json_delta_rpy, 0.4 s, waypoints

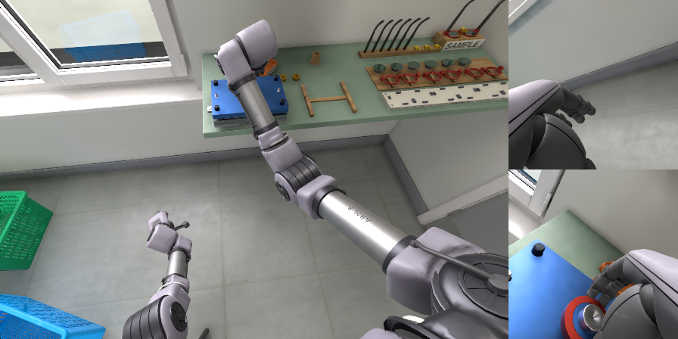R 671 -381 910, 0 -1 -100, 86 -52 0, 51, tips 15 14 124, 23 79 125, 5 79 125, -12 42 56, -28 39 51. L 617 79 479, 0 0 -100, -100 0 0, 96, tips 15 12 123, 26 -105 124, 5 -106 125, -16 -106 122, -40 -102 103. Base. Camera 212 -41 1384, 38 -31 -87, -62 -78 0

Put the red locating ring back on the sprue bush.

{"right": {"position": {"x": 0.1, "y": -0.2, "z": -10.2}, "rotation": {"roll": 0.1, "pitch": -0.1, "yaw": 0.1}, "grip": 0.37, "thumb": {"thumb_x": 1.2, "thumb_y": 15.0, "thumb_z": -1.9}, "index": {"index_x": -0.9, "index_y": -8.3, "index_z": -0.8}, "middle": {"middle_x": 0.0, "middle_y": -7.3, "middle_z": -2.1}, "ring": {"ring_x": 0.2, "ring_y": -0.4, "ring_z": 0.2}, "little": {"little_x": 0.3, "little_y": -0.3, "little_z": 0.7}}, "left": {"position": {"x": 0.2, "y": 0.3, "z": 0.1}, "thumb": {"thumb_x": -0.1, "thumb_y": 0.0, "thumb_z": 0.0}}}
